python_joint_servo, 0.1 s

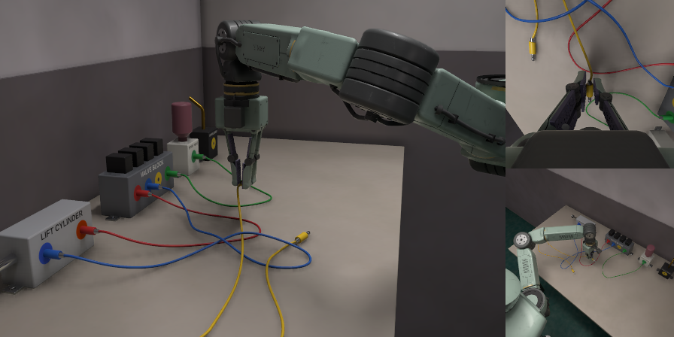R joints -60 111 81 107 67 93 44, 680 22 91, -1 1 -100, 100 -7 -1, 12. Torso joints 577. Base. Camera 408 936 380, 26 -93 -28, -96 -27 0
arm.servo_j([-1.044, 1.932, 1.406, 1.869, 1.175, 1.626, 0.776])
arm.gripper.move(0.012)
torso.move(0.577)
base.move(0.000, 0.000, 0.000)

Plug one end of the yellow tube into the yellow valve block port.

arm.servo_j([-0.957, 1.917, 1.425, 1.799, 1.202, 1.635, 0.473])
arm.gripper.move(0.000)
torso.move(0.579)
